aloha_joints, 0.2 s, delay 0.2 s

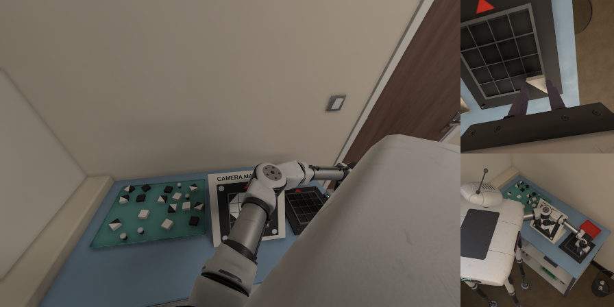R joints 59 91 102 62 -97 -79 -87, 246 -653 66, -1 -1 -100, -55 -84 1, 35. Torso joints 670. Base. Head -40 37. Camera 236 -56 676, 61 -52 -60, -65 -76 0
[1.030, 1.592, 1.787, 1.079, -1.695, -1.378, -1.513, 0.31, 0.670, 0.000, 0.000, 0.000, -0.706, 0.645]

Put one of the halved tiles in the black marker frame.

[1.034, 1.563, 1.796, 1.068, -1.675, -1.366, -1.510, 0.00, 0.670, 0.000, 0.000, 0.000, -0.705, 0.645]
